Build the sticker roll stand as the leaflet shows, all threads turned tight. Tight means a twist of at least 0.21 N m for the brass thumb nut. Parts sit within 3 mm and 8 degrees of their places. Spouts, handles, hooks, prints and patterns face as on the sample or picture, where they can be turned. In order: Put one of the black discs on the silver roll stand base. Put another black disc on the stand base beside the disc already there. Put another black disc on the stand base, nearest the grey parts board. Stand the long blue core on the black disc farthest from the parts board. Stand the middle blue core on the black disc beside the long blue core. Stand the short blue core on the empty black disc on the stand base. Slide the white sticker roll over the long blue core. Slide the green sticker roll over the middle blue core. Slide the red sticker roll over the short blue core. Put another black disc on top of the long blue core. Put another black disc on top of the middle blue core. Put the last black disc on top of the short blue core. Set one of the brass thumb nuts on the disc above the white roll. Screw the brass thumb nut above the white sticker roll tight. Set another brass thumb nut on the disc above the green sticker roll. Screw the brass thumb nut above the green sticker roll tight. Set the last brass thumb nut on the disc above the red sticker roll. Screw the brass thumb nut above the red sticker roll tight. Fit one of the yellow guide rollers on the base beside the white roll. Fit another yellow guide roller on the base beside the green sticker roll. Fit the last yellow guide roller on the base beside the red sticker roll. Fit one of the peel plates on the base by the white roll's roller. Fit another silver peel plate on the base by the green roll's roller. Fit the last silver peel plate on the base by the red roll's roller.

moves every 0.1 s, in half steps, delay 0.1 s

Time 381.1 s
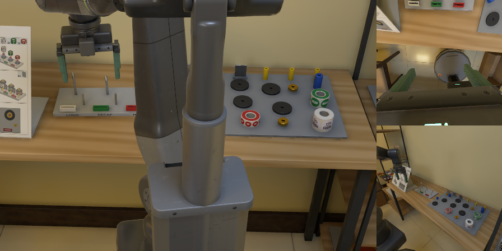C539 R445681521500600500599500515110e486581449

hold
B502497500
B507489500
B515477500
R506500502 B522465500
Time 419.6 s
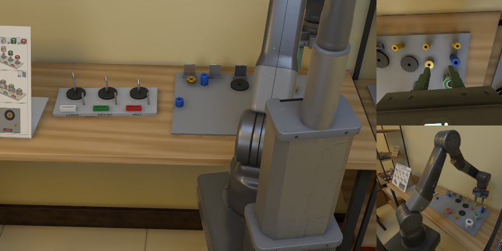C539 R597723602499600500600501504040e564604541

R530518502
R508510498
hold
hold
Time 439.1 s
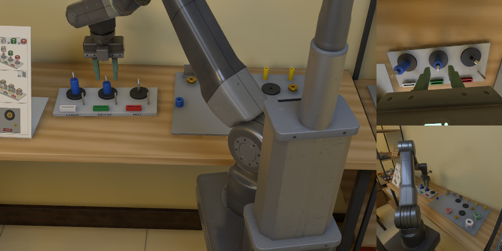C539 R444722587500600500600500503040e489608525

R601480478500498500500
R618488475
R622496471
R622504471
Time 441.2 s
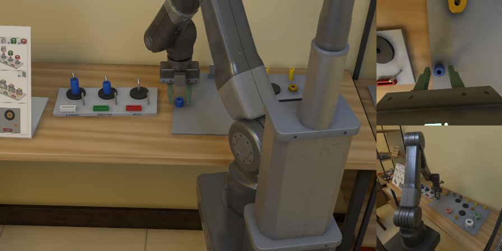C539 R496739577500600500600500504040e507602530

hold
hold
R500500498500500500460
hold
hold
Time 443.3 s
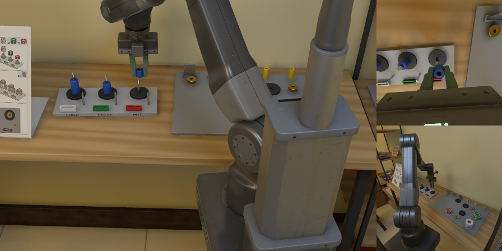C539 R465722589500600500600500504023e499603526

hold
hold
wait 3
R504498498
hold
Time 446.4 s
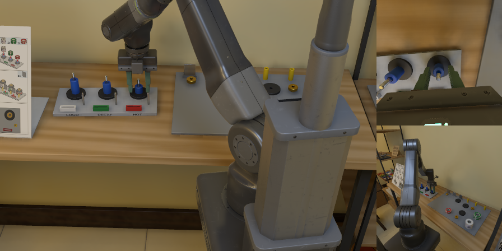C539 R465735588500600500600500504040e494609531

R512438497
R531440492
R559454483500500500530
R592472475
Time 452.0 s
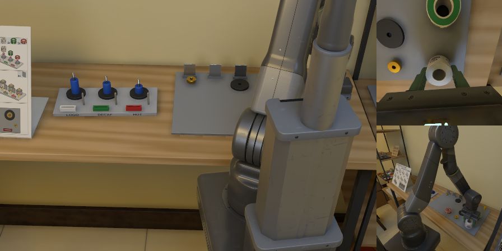C539 R597734553500600500600500503053e565593523

R480422503500502500500
R456408505500504500500
R429414512500504500500
R401438516500506500500
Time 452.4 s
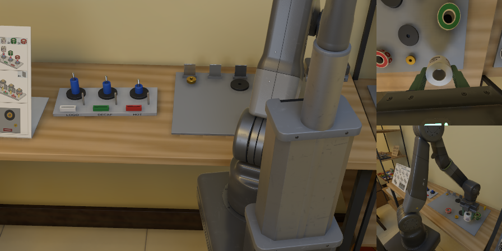C539 R588716555501600500600499501053e554585508

R383466521500506502500
R374488523500506502500
R372498522500508502500
R370500524500508502500
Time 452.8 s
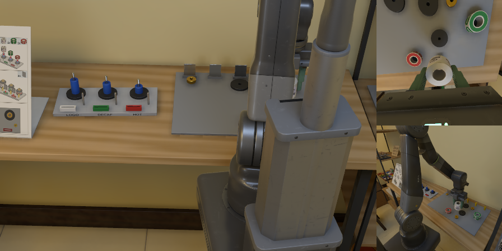C539 R563712560501600500600499496053e544583502

R370500522500508502500
R370500522500508502500
R370500524502508502500
R370502524502508502500
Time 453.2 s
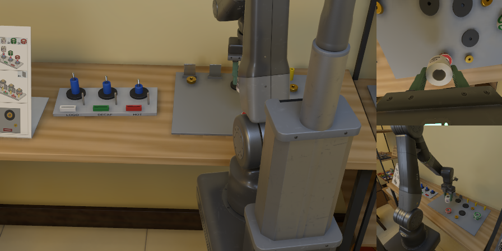C539 R535712565501600500600499490053e535583503

R372502525500510502500
R372502525500510502500
R370502524500508502500
R370500522500508502500
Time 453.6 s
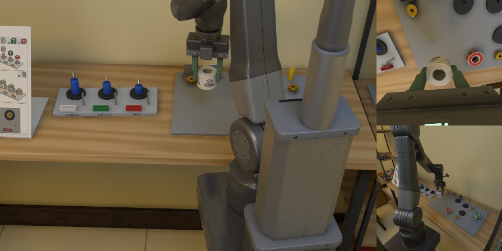C539 R508712570501600500599499484053e524586508

R372500525500510502500
R372502525500510502500
R372502525500508502500
R372502525500508502500
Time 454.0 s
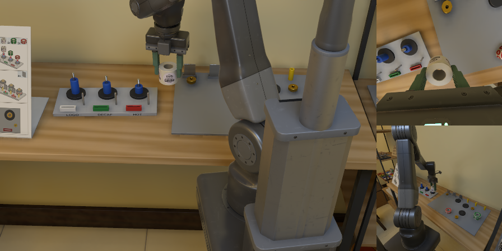C539 R481712575501600500597499477053e512591513

R372500525500508502500
R372500523500508502500
R372500523500508502500
R374500523502506502500
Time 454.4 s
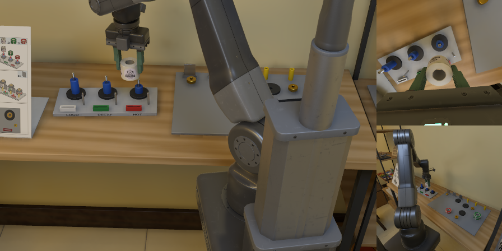C539 R454712580501600499596499471053e497600518

R376500525502506502500
R376500523500506502500
R387500521500504502500
R405498516
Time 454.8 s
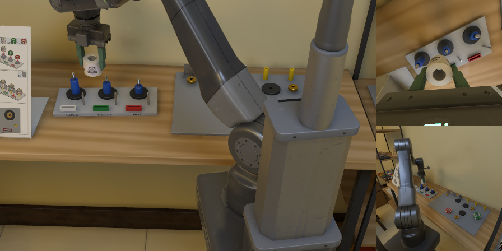C539 R427712585500600500595500468053e482612522

R431496512502502502500
R462496506
R486498501
R498498500500500500500
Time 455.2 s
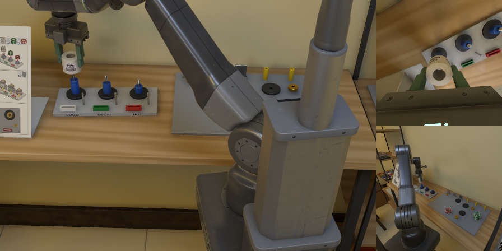C539 R417712587500600500594500467053e476618524

hold
hold
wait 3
R506496498
hold
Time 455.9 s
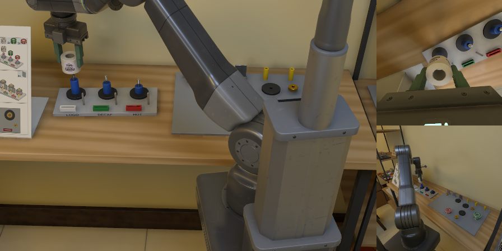C539 R417712587500600500594500467053e476618524

hold
hold
R502514500
R504530500500498500500
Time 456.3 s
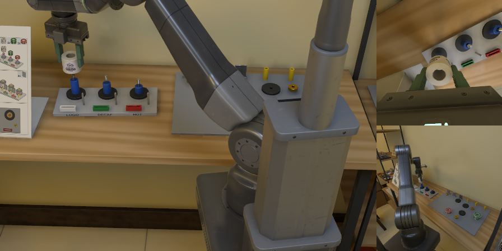C539 R418712587500600500594500467053e476618524

R504540500
R502540498
R502538498
R502536498
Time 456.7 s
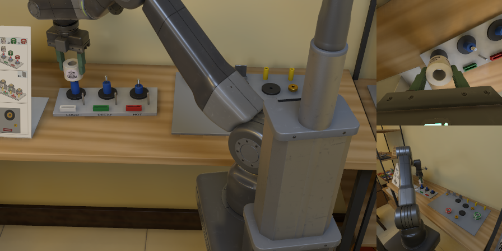C539 R418721587500600500595500467053e474622526

R502542498
R502548498
R502540498
R502524498
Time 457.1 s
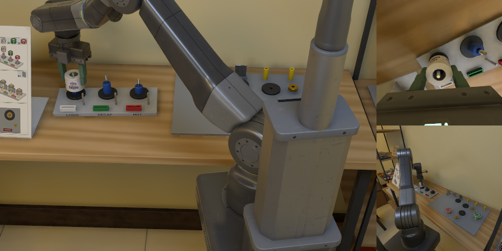C539 R418731587500600500595500468053e472626527

R502510498
hold
hold
R502500500500500500517
hold
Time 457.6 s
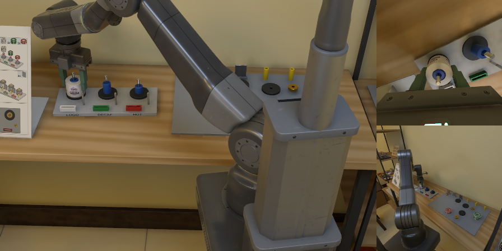C539 R418733587500600500595500468053e471627528

hold
hold
hold
hold
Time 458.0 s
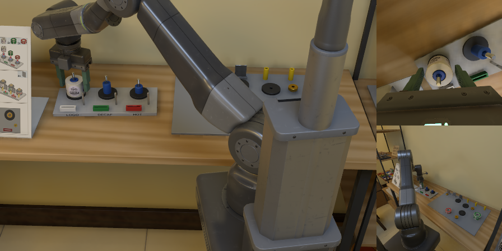C539 R418733587500600500595500468070e471627528

R502494498
R502488498
R502472498
R500448498
R508434498
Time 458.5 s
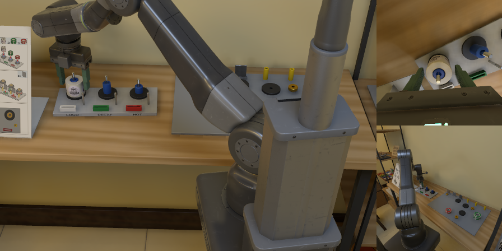C539 R418730587500600500595500468070e473624527

R520432497
R548446497500498500500
R580464497500496500500
R608480496500494500500
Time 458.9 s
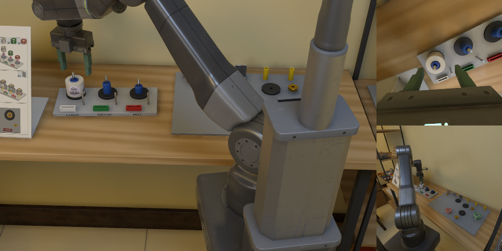C539 R424717587500600500595500469070e481614524

R624490495500494500500
R631496494500494500500
R633498494500494500500
R630498496500494500500
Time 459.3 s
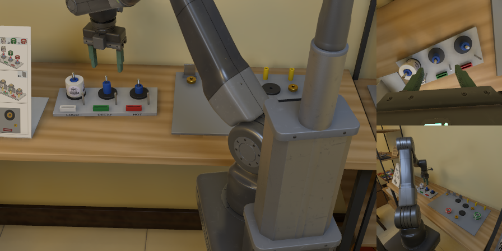C539 R450716586499600500596501473070e495603522

R630498496500492498500
R631498494500492498500
R631498494500492500500
R630498496500492500500
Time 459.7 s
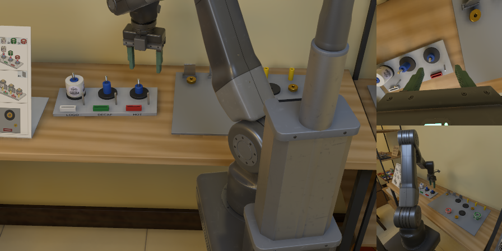C539 R478716585500600500598500478070e509596521

R630498496500490498500
R630498496500490498500
R631498494500492498500
R630498496500492498500
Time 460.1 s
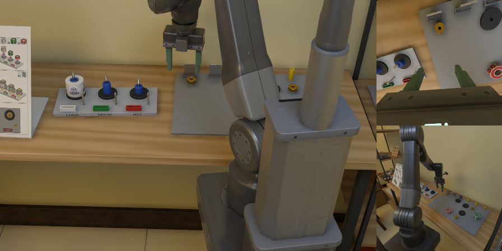C539 R506716585499600500599501485070e522591520

R630498496500490498500
R630500496500492498500
R630500496500492498500
R630498496500492500500
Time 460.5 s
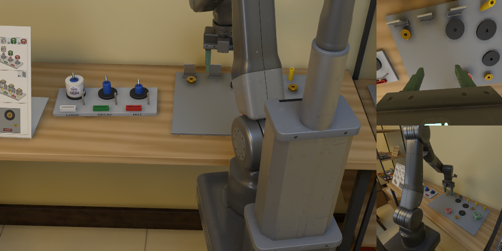C539 R533716584500600500600500491070e534590520

R630498496500492500500
R630500496500492498500
R628500496500492498500
R628500496500494498500
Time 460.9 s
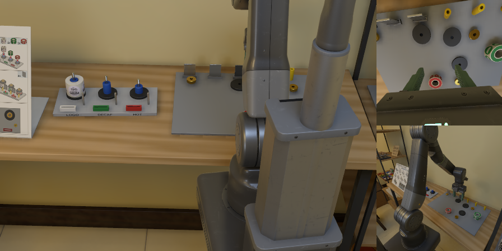C539 R561716583499600500600501497070e546590522

R630502498500494498500
R626512497500494498500
R620528497500496498500
R600544498500496498500
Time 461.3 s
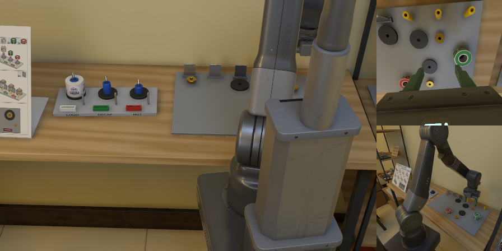C539 R588718582499600500600501502070e558594526

R568556500
R534552500
R512532501
R502514498
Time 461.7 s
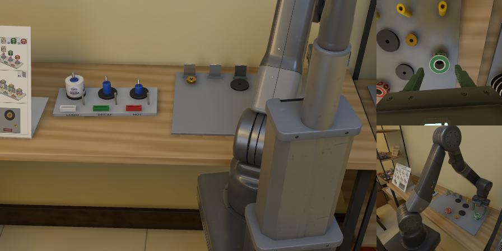C539 R601728582499600499600501503070e565599534

hold
hold
hold
hold
hold
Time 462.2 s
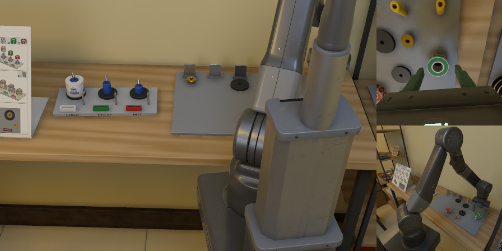C539 R601730582500600500600500503070e566600534

R494498500
hold
R496498498
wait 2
R498512496502500500500
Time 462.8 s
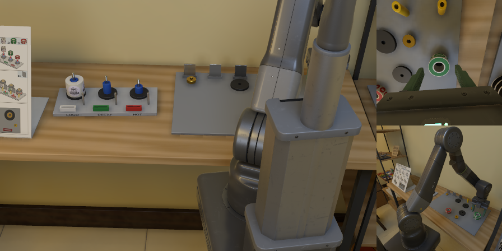C539 R600729582500600500600500503070e565600534

R496526496
R496534496
R498534498
R500528498
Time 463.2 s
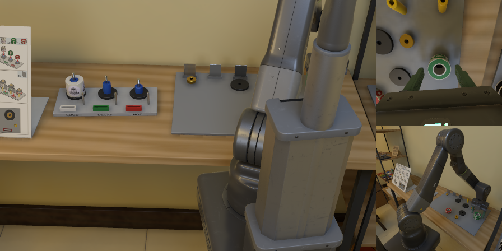C539 R600735582500600500600500503070e567603538

R500518498
R498508498
hold
hold
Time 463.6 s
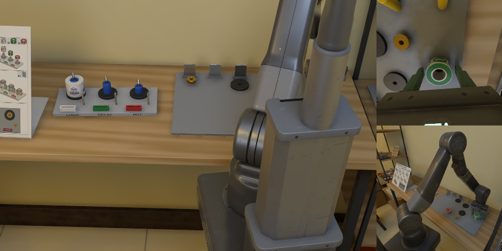C539 R600739582500600500600500503070e567604539

hold
R498498498500500498460
R498498498500500498460
R498498498500500500460
R500498498500500500460
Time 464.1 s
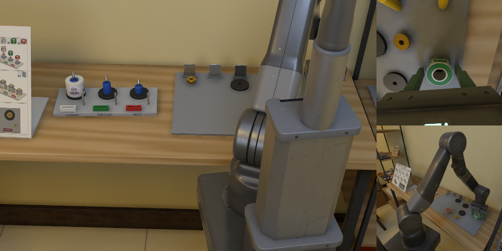C539 R600739582501600500600499503053e567604540

R500498498500500500490
R498498498500500500490
R498494498500500500490
R498488498
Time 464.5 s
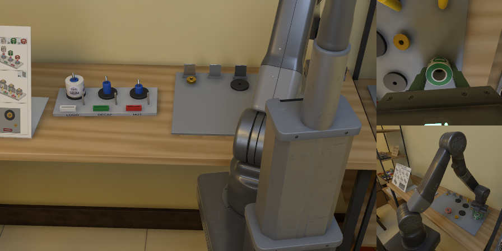C539 R600739582500600500600500503053e567604539

R496470498
R492444498502502500500
R472424500502504500500
R442416501500506500500
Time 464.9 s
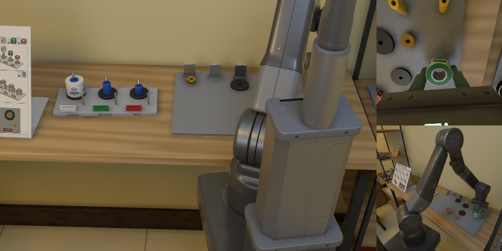C539 R598728582500600501600500502053e563598533

R412430503498508500500
R388456503500508500500
R374480503500510502500
R370492502500510502500
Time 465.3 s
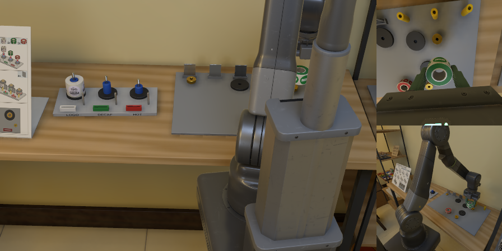C539 R575718583501600500600499496053e550591524

R370498504500512502500
R368500504500512502500
R368500504500512502500
R370498504500512502500
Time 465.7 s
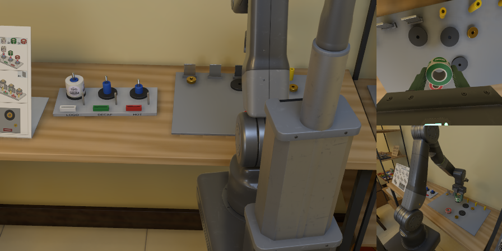C539 R548718584501600500599499487053e538590522

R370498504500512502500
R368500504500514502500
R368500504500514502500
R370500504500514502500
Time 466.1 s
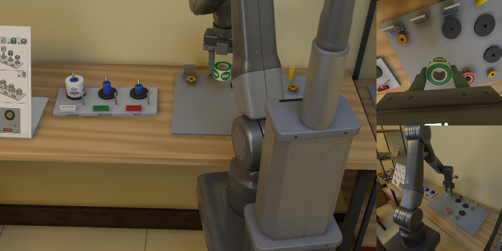C539 R520718585500600500597500477053e526591522

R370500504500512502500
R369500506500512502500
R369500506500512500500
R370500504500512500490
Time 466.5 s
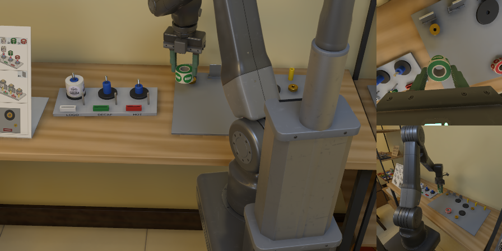C539 R492718586501600500595499468043e513595522

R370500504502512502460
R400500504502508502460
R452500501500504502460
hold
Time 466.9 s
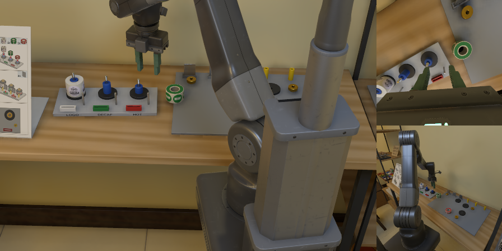C539 R472718587501600500593499463022e503599523

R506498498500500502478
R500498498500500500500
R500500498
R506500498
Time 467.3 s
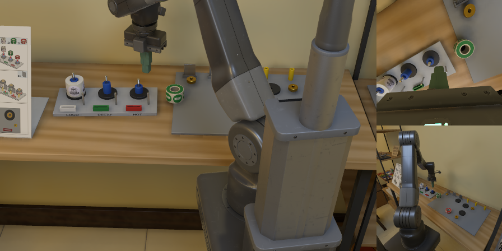C539 R471718587500600500593500463000e503599523

R520502497500494500500
R538508496500484500500
R556516495500470500540
R574526494500454502540
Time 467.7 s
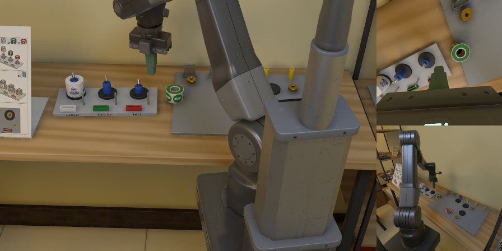C539 R479720586501600500596499474000e506599524

R578534495502448502540
R564538496502460500540
R542534496500476500540
R520522497500490500536
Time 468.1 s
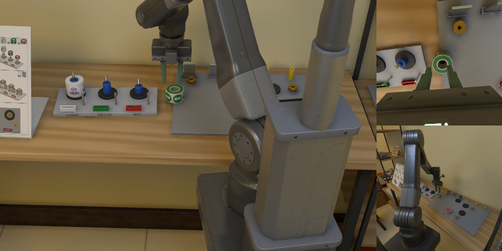C539 R492728586500600500600500503052e510599528

R508510498
R502504498
hold
hold
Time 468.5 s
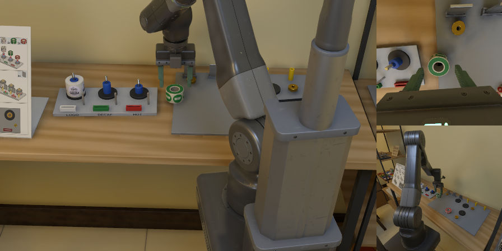C539 R493730586500600500600500504070e510600528

hold
hold
hold
R504498498
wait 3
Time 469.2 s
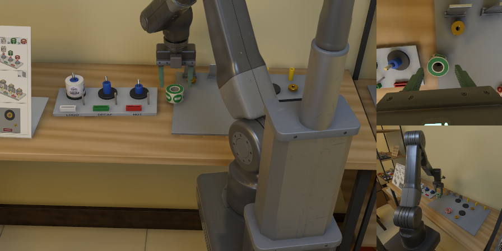C539 R493730586500600500600500503070e510600528

R498510498
R496524498500500498500
R498534498
R500534498
